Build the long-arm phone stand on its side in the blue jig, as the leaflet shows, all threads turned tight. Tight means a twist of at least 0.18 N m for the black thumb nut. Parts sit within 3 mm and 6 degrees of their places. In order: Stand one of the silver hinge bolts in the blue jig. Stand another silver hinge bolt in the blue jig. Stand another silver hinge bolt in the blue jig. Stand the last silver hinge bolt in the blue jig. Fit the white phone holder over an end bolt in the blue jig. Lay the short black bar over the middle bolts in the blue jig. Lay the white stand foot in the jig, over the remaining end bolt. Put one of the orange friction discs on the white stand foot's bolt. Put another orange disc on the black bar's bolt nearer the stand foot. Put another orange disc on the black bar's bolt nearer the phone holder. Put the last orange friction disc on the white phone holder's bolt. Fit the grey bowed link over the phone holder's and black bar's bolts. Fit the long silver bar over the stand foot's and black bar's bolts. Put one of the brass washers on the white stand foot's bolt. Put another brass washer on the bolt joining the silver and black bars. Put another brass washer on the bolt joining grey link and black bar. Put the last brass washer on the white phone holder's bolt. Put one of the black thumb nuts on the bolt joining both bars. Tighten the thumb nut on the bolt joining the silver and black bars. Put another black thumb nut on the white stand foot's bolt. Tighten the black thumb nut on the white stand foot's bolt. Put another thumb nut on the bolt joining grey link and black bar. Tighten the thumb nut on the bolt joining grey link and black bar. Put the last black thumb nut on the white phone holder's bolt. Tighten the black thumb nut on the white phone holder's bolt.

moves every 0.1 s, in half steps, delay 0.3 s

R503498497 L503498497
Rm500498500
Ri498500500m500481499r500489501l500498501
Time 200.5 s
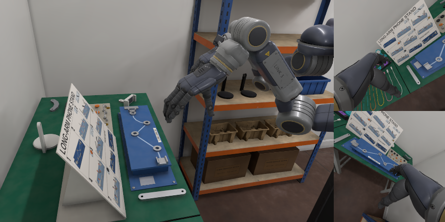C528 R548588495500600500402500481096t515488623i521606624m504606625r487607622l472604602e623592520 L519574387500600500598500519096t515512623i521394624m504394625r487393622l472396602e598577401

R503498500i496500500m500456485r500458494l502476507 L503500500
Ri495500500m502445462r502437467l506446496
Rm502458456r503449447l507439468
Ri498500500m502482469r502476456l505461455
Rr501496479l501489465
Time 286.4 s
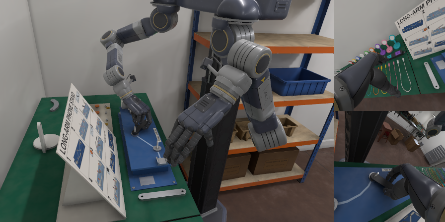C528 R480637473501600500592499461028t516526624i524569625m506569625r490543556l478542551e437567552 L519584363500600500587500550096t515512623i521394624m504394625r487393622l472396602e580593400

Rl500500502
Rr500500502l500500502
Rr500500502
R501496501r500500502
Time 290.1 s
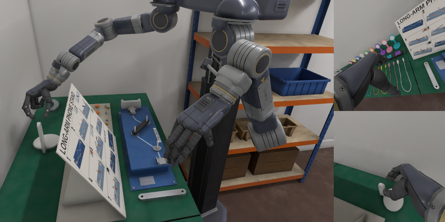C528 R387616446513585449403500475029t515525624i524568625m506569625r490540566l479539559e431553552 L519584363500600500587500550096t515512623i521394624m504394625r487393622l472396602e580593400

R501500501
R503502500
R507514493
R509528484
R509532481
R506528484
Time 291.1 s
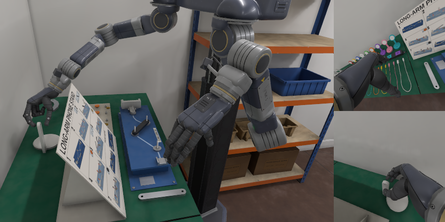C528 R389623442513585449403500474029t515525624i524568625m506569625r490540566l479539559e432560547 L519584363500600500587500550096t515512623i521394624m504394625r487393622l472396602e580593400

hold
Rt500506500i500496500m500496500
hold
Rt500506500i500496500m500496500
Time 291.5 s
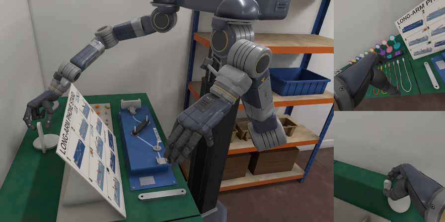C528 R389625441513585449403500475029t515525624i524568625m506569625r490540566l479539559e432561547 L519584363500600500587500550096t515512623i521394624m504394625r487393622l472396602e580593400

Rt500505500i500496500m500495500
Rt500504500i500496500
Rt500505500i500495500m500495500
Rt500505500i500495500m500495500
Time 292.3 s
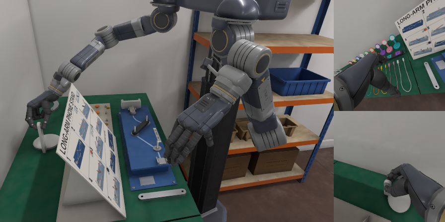C528 R389625441513585449403500475007t515536625i524558626m506558626r490540566l479539559e432561547 L519584363500600500587500550096t515512623i521394624m504394625r487393622l472396602e580593400

Rt504532484i497486494m499487492
Rt503530486r500500497
Ri497485494m499486493r500500497l501501498
Rr500500497l501501498
Rt504529486r500500497l501501498
Rr500500497l500500498
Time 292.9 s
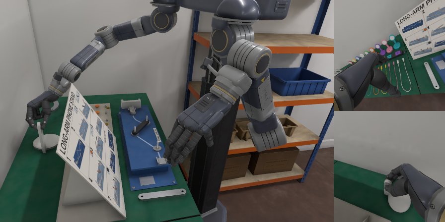C528 R389625441513585449403500475004t515538624i524557625m505558625r490540563l479539557e432561547 L519584363500600500587500550096t515512623i521394624m504394625r487393622l472396602e580593400

R501490501
R501476501r500501497l500500498
R500466506499506499500e496482507
R498466517500514500500e502494513
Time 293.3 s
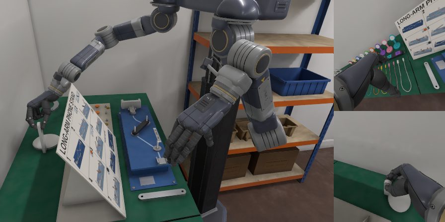C528 R389625441513585449403500475004t515538624i524557625m506558625r490540559l479540554e432561547 L519584363500600500587500550096t515512623i521394624m504394625r487393622l472396602e580593400

R493472534500528500500m499485491r499501499l500501499e512516519
R489480552500546500500e521534522
R482486568500562500500e525542514
R476490581500574500500t505529486r500502499e523542504
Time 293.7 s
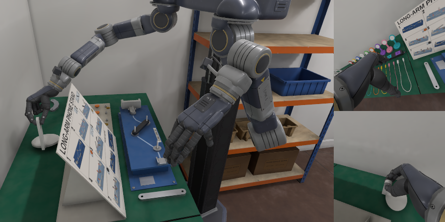C528 R388618443509585448402500482004t515539624i524557625m506558626r490541557l479541552e433561550 L519584363500600500587500550096t515512623i521394624m504394625r487393622l472396602e580593400

R474492586501578501500e517536493
R475496588501580501500e509528481
R474498586501582499500e503522470
R475502585501580499500e497516462
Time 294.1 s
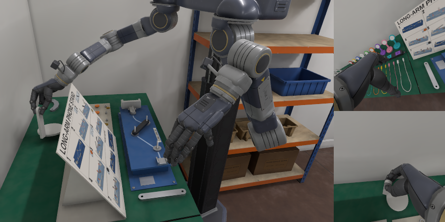C528 R383615459483584449405500531004t515538624i524557625m506558625r490542556l478541552e438569552 L519584363500600500587500550096t515512623i521394624m504394625r487393622l472396602e580593400

R475504585503580500500e492512458
R472504585503582500500e490508454
R473508581501578499500e490502451
R474510574501572499500e489496452
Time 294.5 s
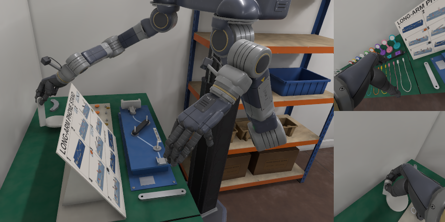C528 R376615476460585465435501576004t515538624i524557625m506558625r490543556l478541551e439573548 L519584363500600500587500550096t515512623i521394624m504394625r487393622l472396602e580593400

R478512564501562499500e488494457
R484510548500548500500e490492464
R490512529500530500500
R498516514
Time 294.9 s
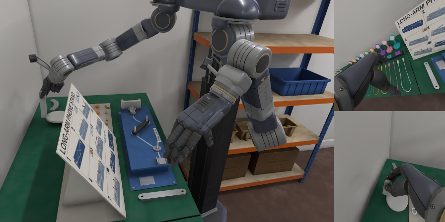C528 R368618497447585497494500600004t515538624i524557625m506558625r490543556l478541551e436574536 L519584363500600500587500550096t515512623i521394624m504394625r487393622l472396602e580593400

R502518504
R501516501500500500500
R503512500
R503508500
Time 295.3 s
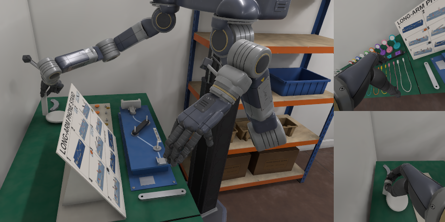C528 R366621503448585507513500599004t515538624i524557625m506558625r490543556l478541551e436573533 L519584363500600500587500550096t515512623i521394624m504394625r487393622l472396602e580593401

R501504501
R501502501
R501502501t502515494i498492497m500492496
Rt499500500i500499500m500500501
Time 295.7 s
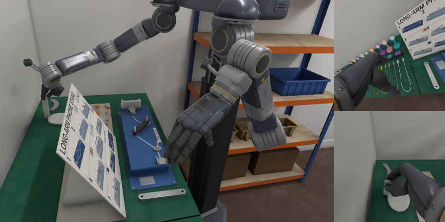C528 R366624502447585507513500599004t515538624i524557625m506558625r490543556l478541551e437575532 L519584363500600500587500550096t515512623i521394624m504394625r487393622l472396602e580593401

Rt500499500i500502500m500502500
Rt500498500i500503500m500503500
Rt500497499i500504499m500504499
Rt500492500i500508500m500507500r500499502l500499502
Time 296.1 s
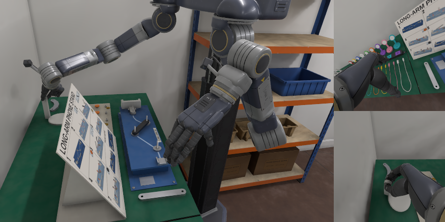C528 R366625502448585507513500599006t515537624i524557625m507558625r490543556l478541551e437575532 L519584363500600500587500550096t515512623i521394624m504394625r487393622l472396602e580593401

Rt500491500r500500504l500499504
Rr500499503l500499503
Rr500498506l501498503
Rl501498503
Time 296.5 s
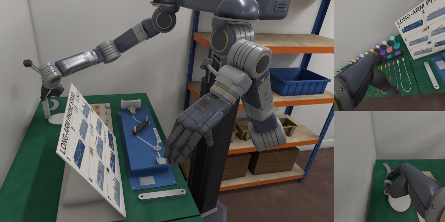C528 R366625502448585507513500599018t515531624i524564625m506565625r490542557l478541552e437575532 L519584363500600500587500550096t515512623i521394624m504394625r487393622l472396602e580593400

Rr500500503
Rr500500502
Rr500500502l500500502
hold
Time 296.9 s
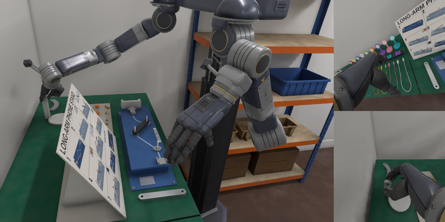C528 R366625502448585507513500599026t515526624i524567625m506567625r490540563l479539556e437575532 L519584363500600500587500550096t515512623i521394624m504394625r487393622l472396602e580593400

hold
R503498503r500500501l500501501 L501498501
Re496506502 Le502502486
R501498501e495512503 Le504504474
Re493518502 Le504506469
Re495520503 Le502506467
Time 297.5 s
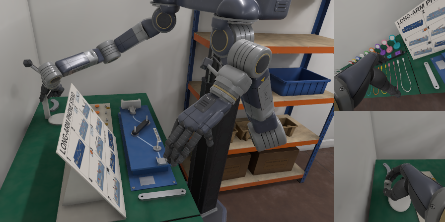C528 R366624503448585507513500599026t515526624i524567625m506567625r490540566l478539559e437575532 L519584363500600500587500550096t515512623i521394624m504394625r487393622l472396602e581593400

Re495520503 Le501506469
Re493516502 Le501504474
R500500503e494512500 Le500504482
hold
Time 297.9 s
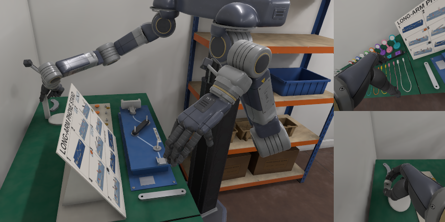C528 R366625502448585507513500599026t515526624i524567625m506567625r490540566l478539560e436579533 L519584363500600500587500550096t515512623i521394624m504394625r487393622l472396602e581595395

hold
hold
hold
hold
